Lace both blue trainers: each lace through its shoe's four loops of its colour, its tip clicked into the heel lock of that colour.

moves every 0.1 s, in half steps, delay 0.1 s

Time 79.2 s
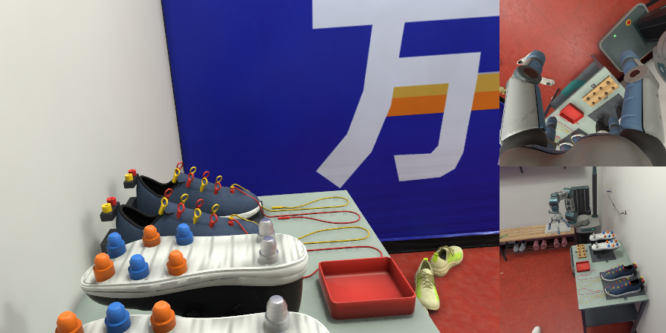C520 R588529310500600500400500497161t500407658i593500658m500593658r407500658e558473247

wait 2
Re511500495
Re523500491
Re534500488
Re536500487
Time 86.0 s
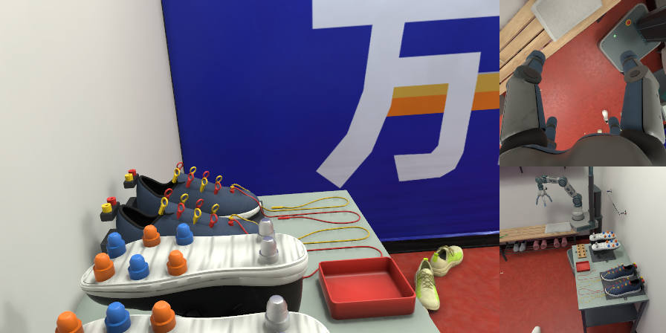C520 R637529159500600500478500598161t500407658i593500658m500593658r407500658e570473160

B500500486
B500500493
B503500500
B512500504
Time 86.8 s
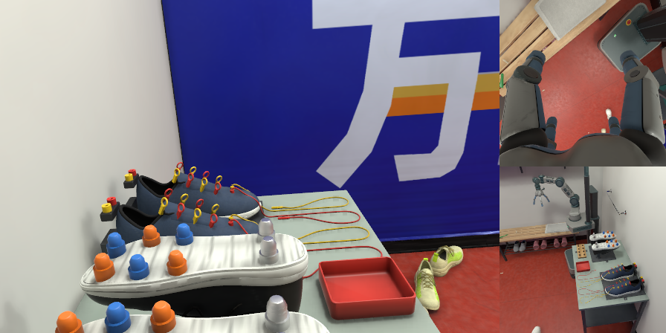C520 R649529160500600500479500598161t500407658i593500658m500593658r407500658e579473161

B559501519
B562501519
B563501521
R500500502 B561501521
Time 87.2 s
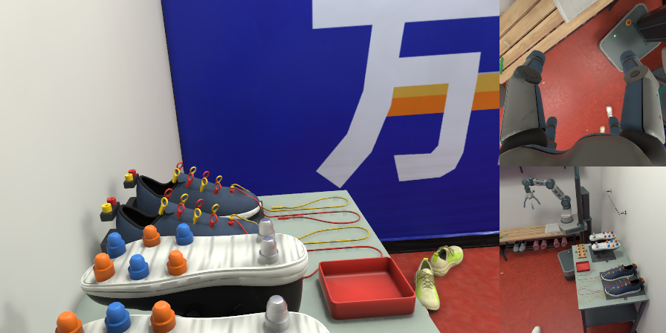C520 R678529174500600500473500596161t500407658i593500658m500593658r407500658e607473169

B557501519
B550501516
B542501513
B531501510
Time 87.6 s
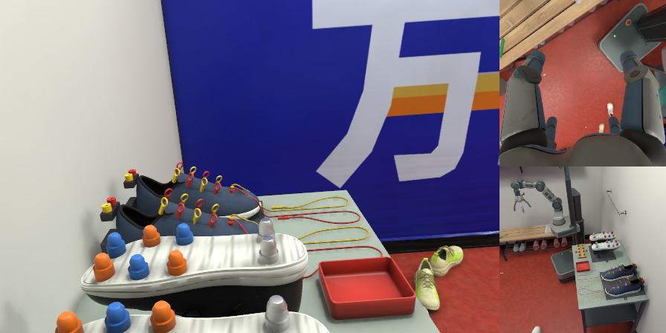C520 R703530188500600500468500595161t500407658i593500658m500593658r407500658e634473180

R498498498 B519500505
B508500501
R496498497 B504500504
B507500513
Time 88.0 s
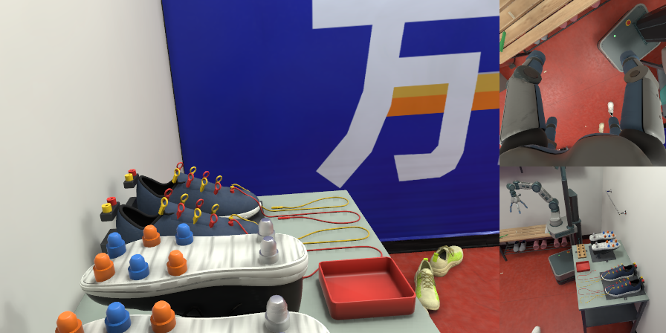C520 R711529192500600500466500594161t500407658i593500658m500593658r407500658e644473184

B513501524
R503502504 B519501534
B524501540
B529502547
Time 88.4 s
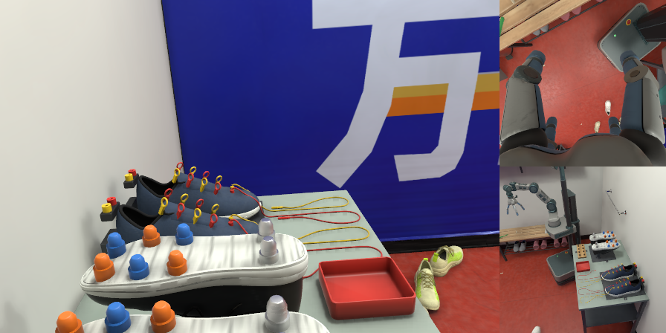C520 R719529205500600500459500591161t500407658i593500658m500593658r407500658e651473190

B533502555
R501500504 B537502560
B540503564
B543503571
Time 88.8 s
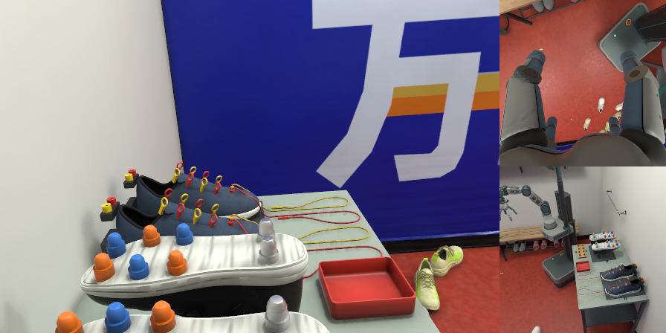C520 R734529235500600500443500582161t500407658i593500658m500593658r407500658e669473206

B545503574
B547503576
B547504578
B547504579
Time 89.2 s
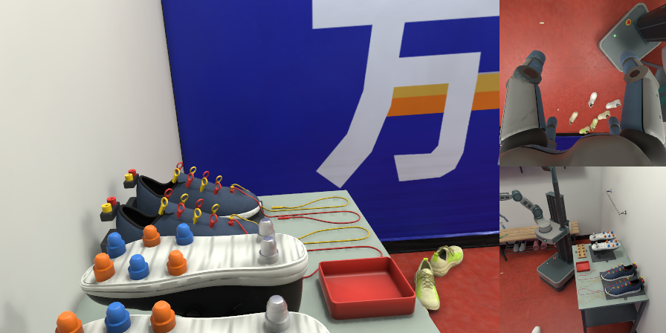C520 R746529277500600500426500567161t500407658i593500658m500593658r407500658e689473234

B547504576
B546504573
B544503571
B541503567
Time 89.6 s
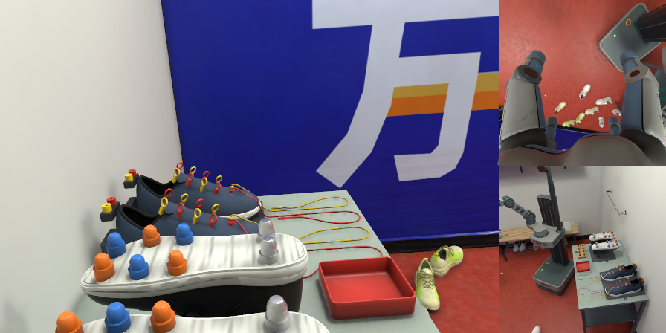C520 R747530323500600500412500547161t500407658i593500658m500593658r407500658e702473267

B538503563
B534503557
B530502549
B526502540
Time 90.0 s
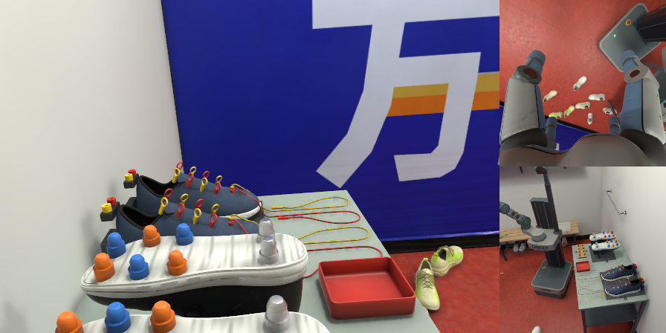C520 R740530358500600500404500529161t500407658i593500658m500593658r407500658e707473296

B521502533
R500500498 B516501525
B510501516
R503498496 B505501508
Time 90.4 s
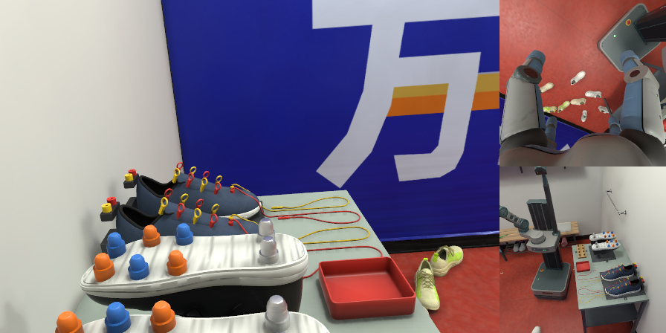C520 R734530375500600500402500520161t500407658i593500658m500593658r407500658e707473313

B503501506
B508501513
B516501524
R497502506 B524502532
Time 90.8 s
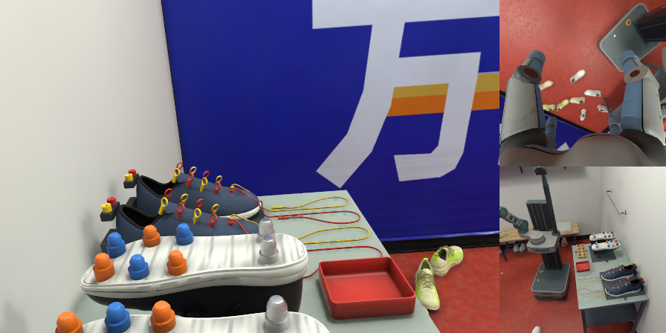C520 R732529381500600500401500516161t500407658i593500658m500593658r407500658e707473317

B531502537
R500500502 B538502542
B543502550
B548503559
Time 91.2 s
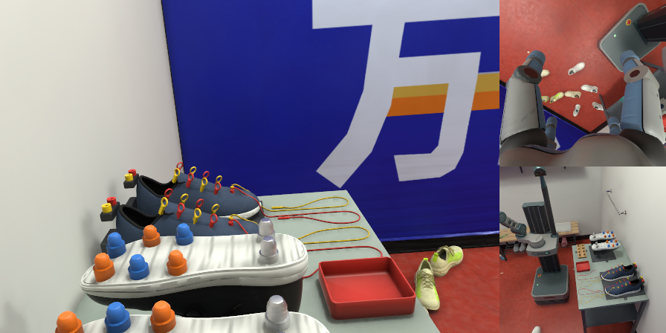C520 R720529407500600500400500502161t500407658i593500658m500593658r407500658e704473338

B552503565
R498500502 B555504568
B557504572
B558504574
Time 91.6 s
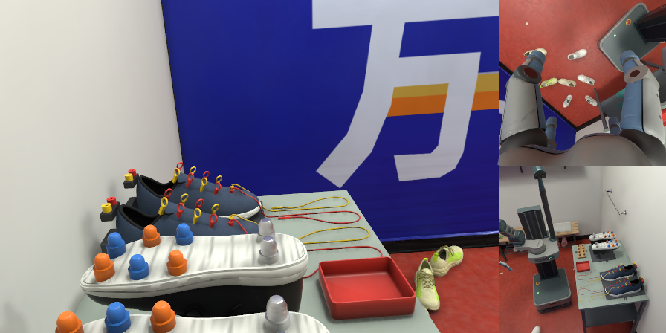C520 R694529445500600500402500480161t500407658i593500658m500593658r407500658e694473372

B558504573
B557504572
B555503570
B552503566
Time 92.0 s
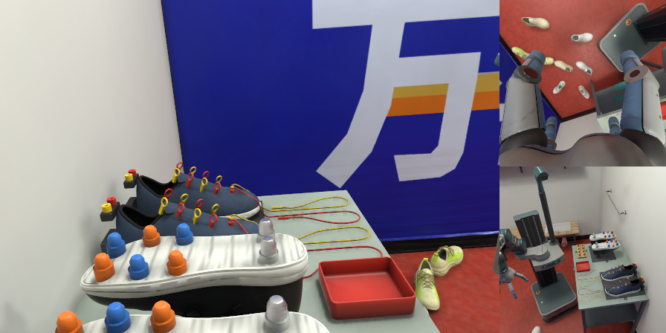C520 R657530478500600500409500458161t500407658i593500658m500593658r407500658e674473408

B549503562
B544502555
B538502546
B531501539
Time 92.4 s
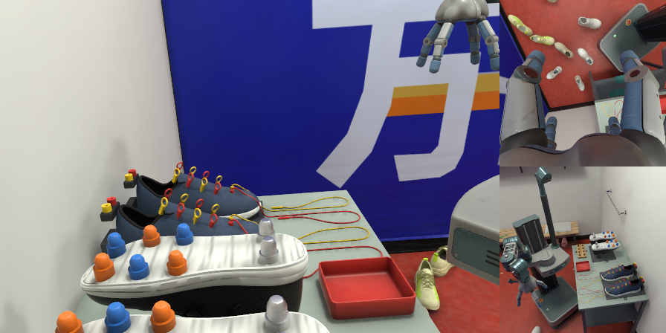C520 R622530497500600500419500441161t500407658i593500658m500593658r407500658e651473433

R502498498 B524501530
B517500520
B509500511
R504500499
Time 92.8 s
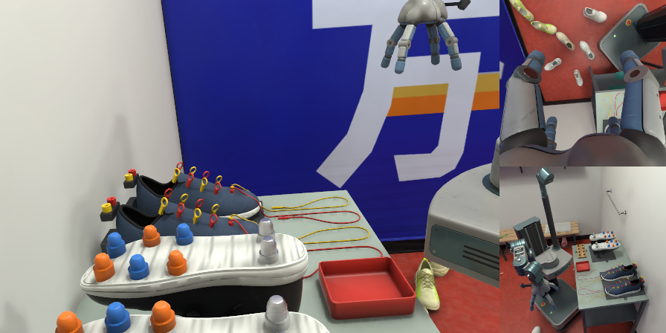C520 R605529504500600500425500434161t500407658i593500658m500593658r407500658e638473444

hold
hold
hold
hold
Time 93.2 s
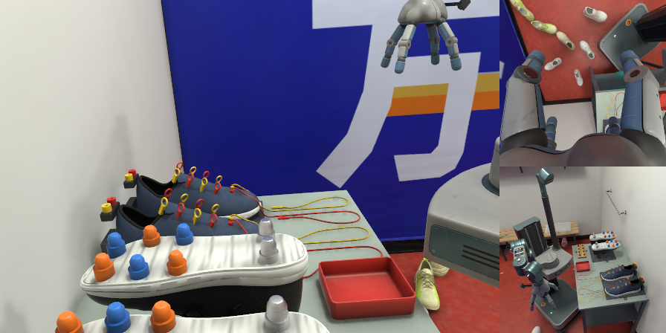C520 R605529504500600500425500434161t500407658i593500658m500593658r407500658e638473445

hold
hold
hold
hold
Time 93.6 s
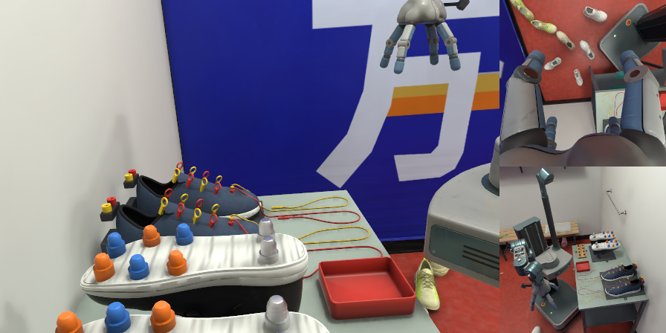C520 R605529504500600500425500434161t500407658i593500658m500593658r407500658e637473445

hold
B507500500
B520500500
B531500498
B530500496
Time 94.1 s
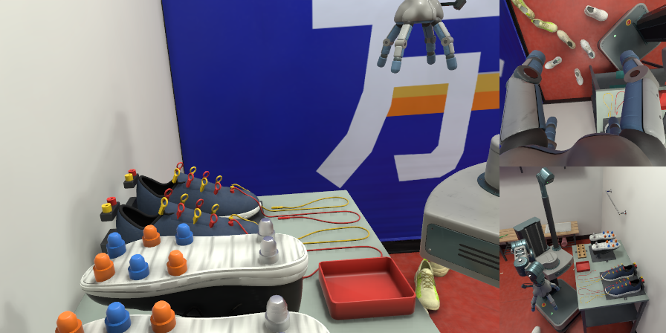C520 R602529506500600500425500434161t500407658i593500658m500593658r407500658e634473448

B518500496
hold
hold
hold
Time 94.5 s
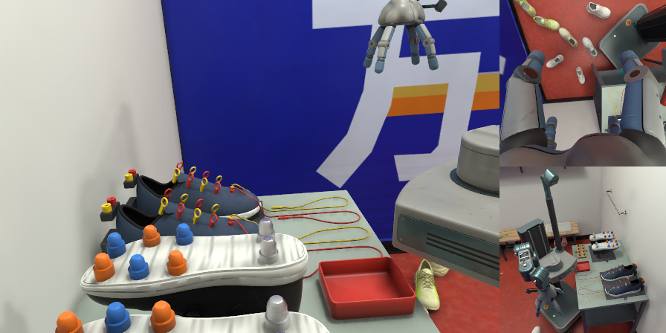C520 R597530513500600500425500434161t500407658i593500658m500593658r407500658e629473454

hold
hold
hold
hold
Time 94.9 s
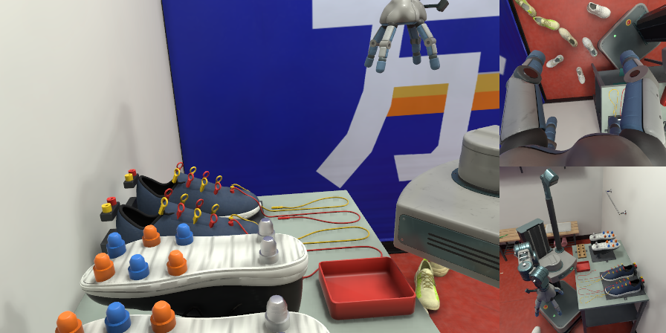C520 R597529513500600500425500434161t500407658i593500658m500593658r407500658e629473454

hold
hold
hold
hold
Re499500490
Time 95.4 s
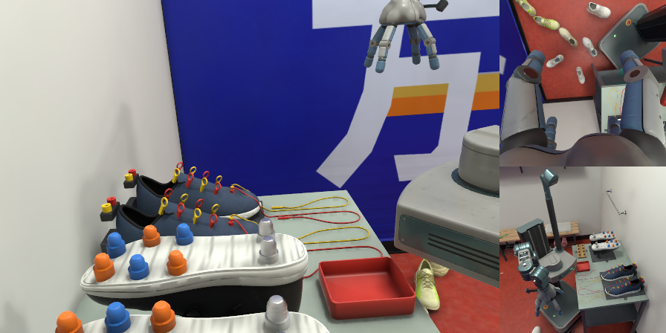C520 R597529513500600500425500434161t500407658i593500658m500593658r407500658e629473454

Re499502480
hold
Re494500485
hold
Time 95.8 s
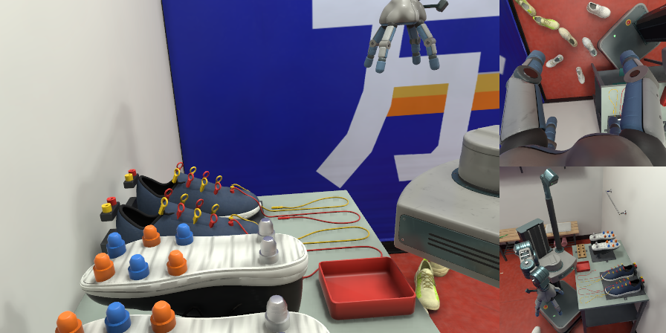C520 R597530513500600500425500434161t500407658i593500658m500593658r407500658e629473451

Re490502485
R492500497
R480504485502502502500e496476485
R459510472501504506500e502466482
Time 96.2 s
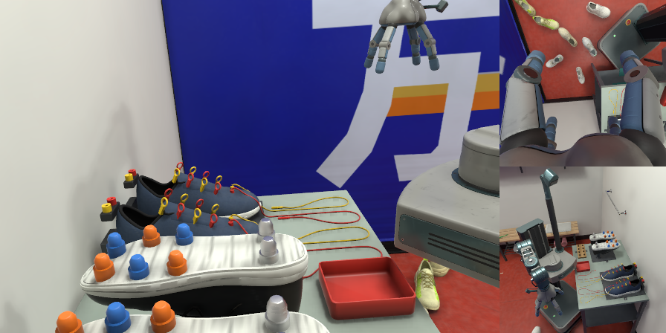C520 R596530513500600500425500434161t500407658i593500658m500593658r407500658e627473448

R433520455501506510500e499476474
R413526440500508512500
R404530433500508512500
R402532433502508514500
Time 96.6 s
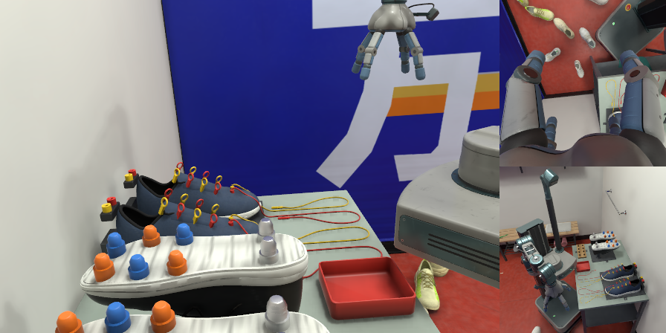C520 R583534504494600501422495437161t500407658i593500658m500593658r407500658e627467443

R402532431502510514500
R400530430502510514500
R400532432502508516500
R402532433502508516500e476504483
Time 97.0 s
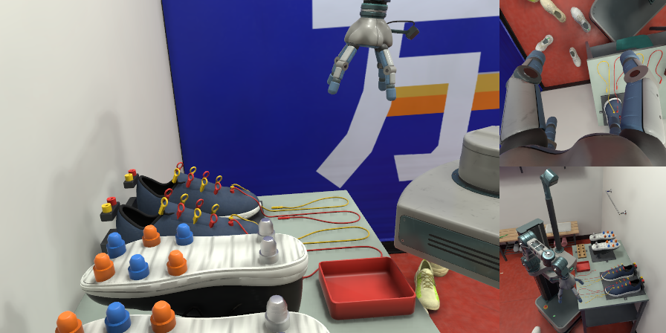C520 R562540489484599503419489443161t500407658i593500658m500593658r407500658e623466438

R402530431502510514500e470508484
R400530430502510514500e467504492
R398532432502510514500e465496503
R402532433502510514500e460494511
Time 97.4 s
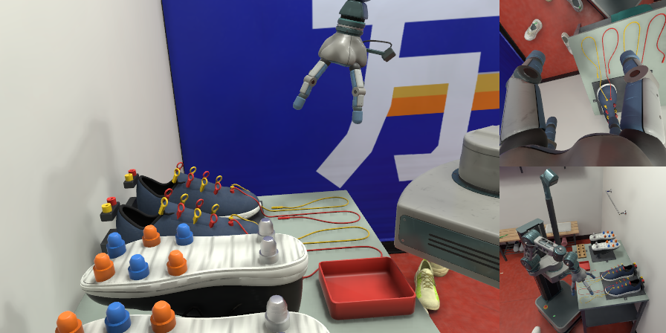C520 R541547474474596506416481448161t500407658i593500658m500593658r407500658e617466435

R402532433504510515500e452494514
R402532431504510515500e442498513
R400532432504510515500e432504507
R402530433504510515500e423508502
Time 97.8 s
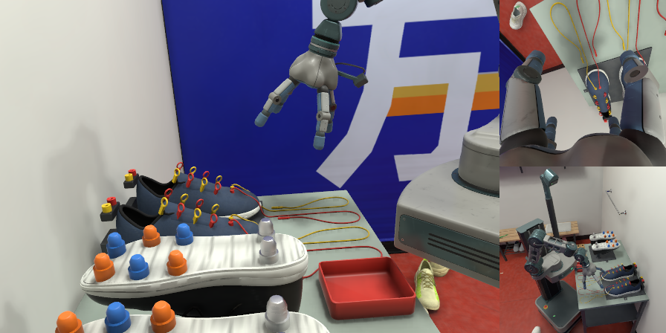C520 R520554460465593511415474455161t500407658i593500658m500593658r407500658e607465437

R406528435504510513500
R420526445503510510500
R443518460503506508500e446510493
R469510478503504506500
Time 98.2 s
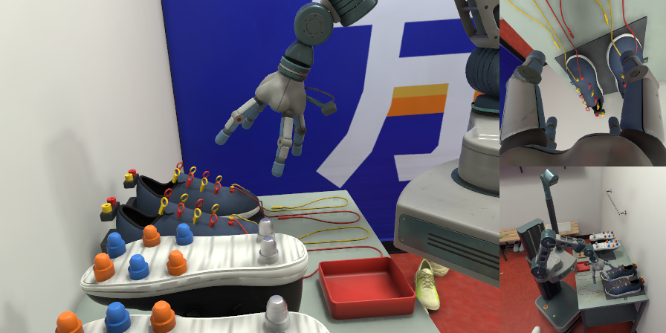C520 R500560446459590516414467461161t500407658i593500658m500593658r407500658e591468436

R485504492
hold
hold
hold
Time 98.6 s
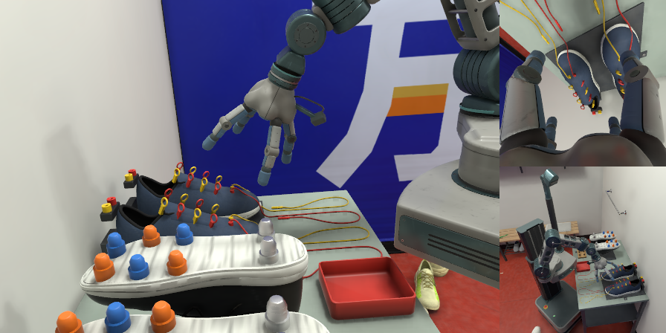C520 R496562443456588518414465462161t500407658i593500658m500593658r407500658e586469436

hold
hold
hold
R506508483499504496500
R513516461497512490500
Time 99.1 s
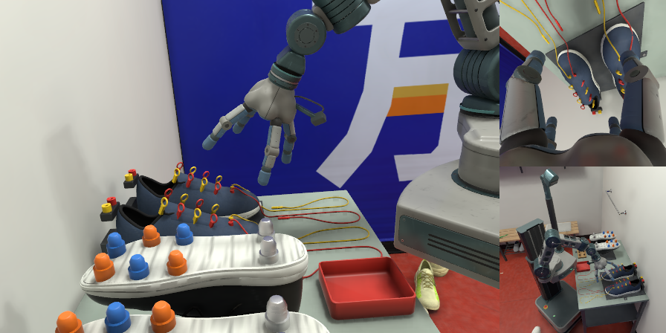C520 R496562443456588518414465462161t500407658i593500658m500593658r407500658e586469436

R523530430495520479500e462502479
R533542403490528472500e443504472
R539550390488534468500e436510465
R541552384486536468500
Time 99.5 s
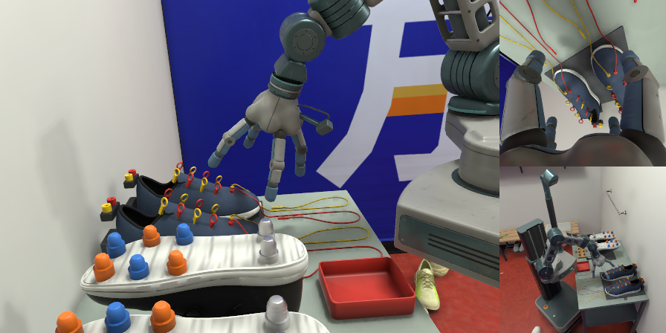C520 R501568430471594519406476476161t500407658i593500658m500593658r407500658e579469431

R540552382482538469500
R539554386478540471500
R530556407477540473500
R521554432477536475500
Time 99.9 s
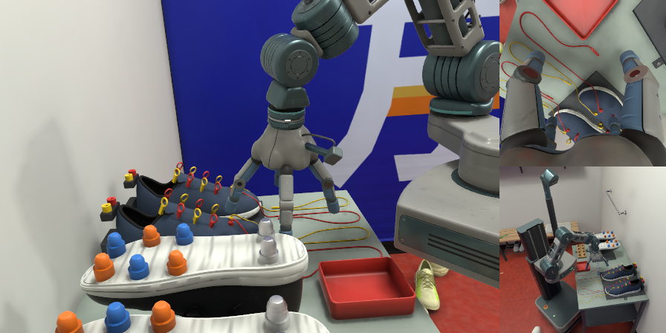C520 R510579405497599512400496505161t500407658i593500658m500593658r407500658e567475423

R509544463480528481500
R500532488485520490500
R496516499490510497500
hold
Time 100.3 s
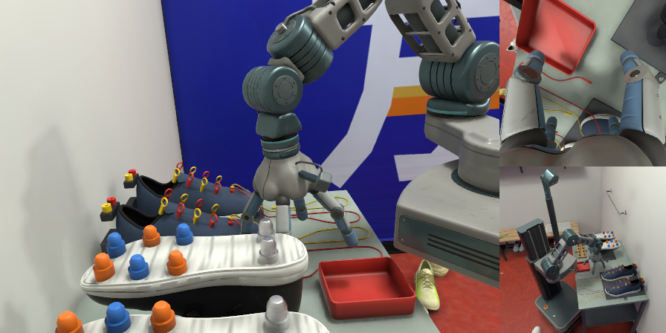C520 R513588395511599499404511526161t500407658i593500658m500593658r407500658e558481422

R500500500
hold
Rt500501500
Rt500519507i491500504m500491504r509500504
Rt500554511i472500510m500472510r528500510
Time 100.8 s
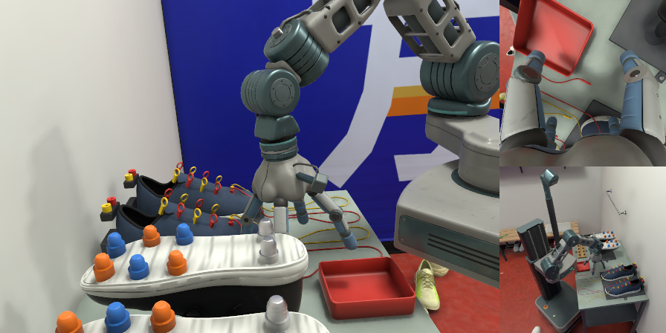C520 R513589395512599497404512527161t500407658i593500658m500593658r407500658e558481423

Rt500585502i449500511m500449511r551500511
Rt500601477i448500507m500448507r552500507
Rt500573472i456500501m500456501r544500501
Rt500538478
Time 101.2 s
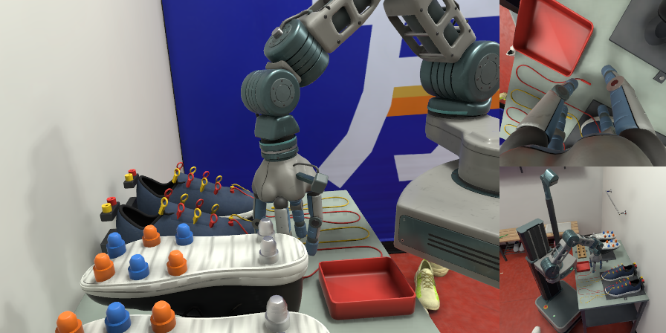C520 R513589395512599497404512527040t500492663i551500669m500551669r449500669e558481423

Rt500508494i492500499m500492499r508500499
Rt500501499i497500498m500490497r503500498
Rt500491505i490500488m500486487r510500488
Rt500486507i491500471m500486469r509500471
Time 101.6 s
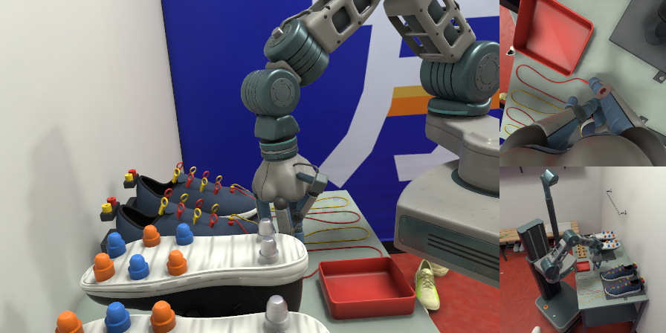C520 R513589395512599497404512527000t500523647i528500668m500535669r472500668e558481423

Rt500478511i493500461m500487459r507500461
Rt500484507i502500470m500493465r498500470
Ri504500481m500496480r496500481
Rt500495501i502500492m500502492r498500492
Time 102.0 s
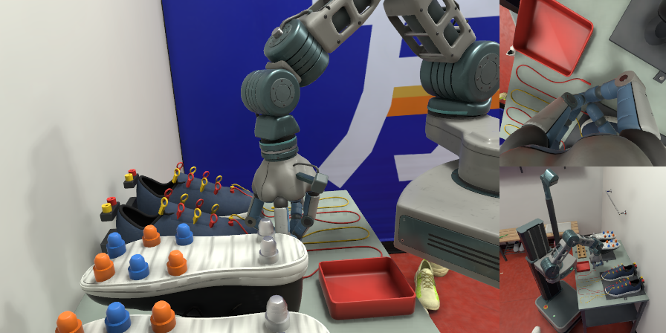C520 R513589395512599497404512527000t500504656i518500633m500520634r482500633e558481423

Ri502500496m500501496r498500496
Rt500491501i501500498m500496502r499500498
Rt500491501m500496502
Rt500491500m500495502
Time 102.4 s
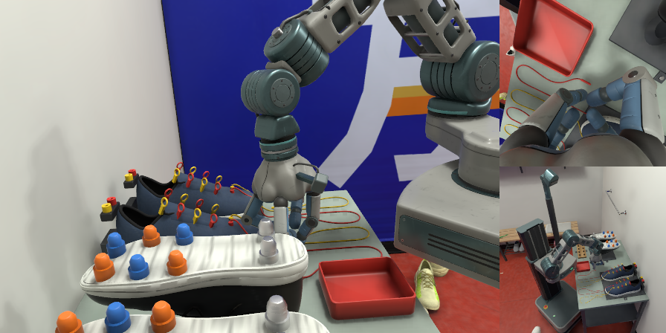C520 R513589395512599497404512527004t500498657i521500625m500521626r479500625e558481423

Rt500474509m500495502
Rt500474509m500495502
Rt500473507m500494501
Rt500472503m500494499
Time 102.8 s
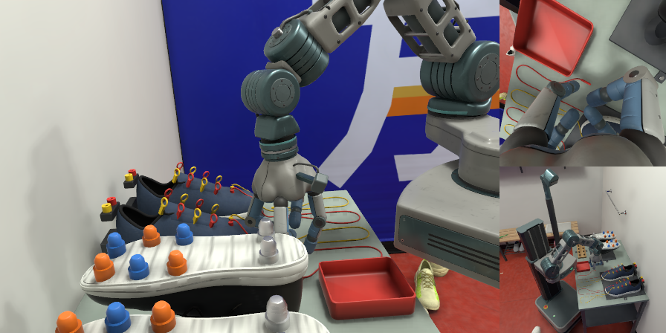C520 R513589395512599497404512527023t500473665i521500625m500515630r479500625e558481423

Rt500472501m500493497
Rt500472499m500493496
Rt500472496m500493496
Rt500475494m500493496
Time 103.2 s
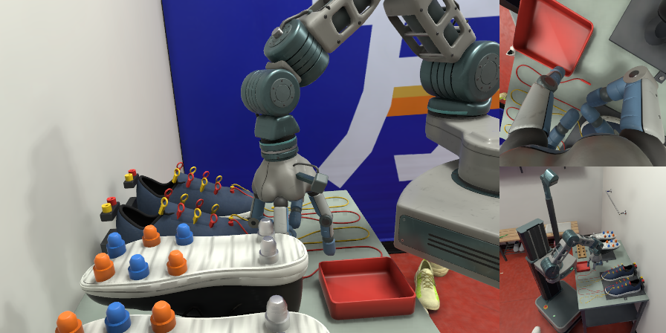C520 R513589395512599497404512527050t500439668i521500625m500508628r479500625e558481423

Rt500479493m500493496
Rt500482493m500493496
R500502500t500480491m500493495
R502508500t500481490m500494495
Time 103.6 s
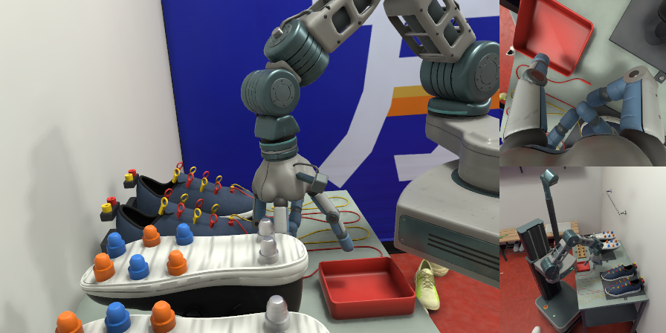C520 R513589395512599497404512527071t500410660i521500625m500499623r479500625e558481423

R506516499t500486491m500494494
R510530497t500489492m500494494
R515544496t500486489m500494495e495522489
R515552496t500484487m500494495
